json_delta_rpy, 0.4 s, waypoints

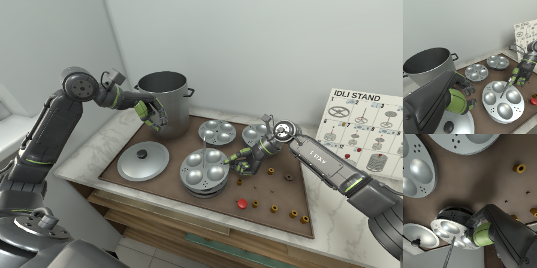R 476 99 950, -43 86 -27, 11 -25 -96, 0, tips 14 40 123, 22 51 125, 7 51 125, -10 43 55, -22 42 51. L 422 316 1100, 1 -50 -87, -100 0 -1, 12, tips 15 -33 124, 24 -60 125, 7 -60 125, -10 -40 66, -22 -39 59. Base. Camera 100 36 1437, 67 29 -68, 40 -92 0

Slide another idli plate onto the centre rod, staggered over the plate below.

{"right": {"position": {"x": 0.2, "y": -0.4, "z": -14.9}, "rotation": {"roll": -7.2, "pitch": -3.3, "yaw": 0.2}, "thumb": {"thumb_x": -0.1, "thumb_y": 9.5, "thumb_z": -3.2}, "index": {"index_x": 0.1, "index_y": -4.9, "index_z": -1.9}, "middle": {"middle_x": -0.7, "middle_y": -4.4, "middle_z": -1.6}, "ring": {"ring_x": -0.1, "ring_y": 0.2, "ring_z": -0.3}, "little": {"little_x": 0.4, "little_y": 0.0, "little_z": 0.0}}, "left": {"position": {"x": 0.1, "y": -0.4, "z": -0.3}, "grip": 0.13, "thumb": {"thumb_x": -0.3, "thumb_y": 0.2, "thumb_z": -0.1}, "index": {"index_x": 0.0, "index_y": -0.1, "index_z": 0.0}, "middle": {"middle_x": 0.0, "middle_y": 0.3, "middle_z": 0.2}, "ring": {"ring_x": 0.0, "ring_y": -0.1, "ring_z": -0.5}, "little": {"little_x": 0.3, "little_y": 0.4, "little_z": 0.0}}, "base": {"forward": 0.0, "left": -0.1, "turn_left": 0.0}}
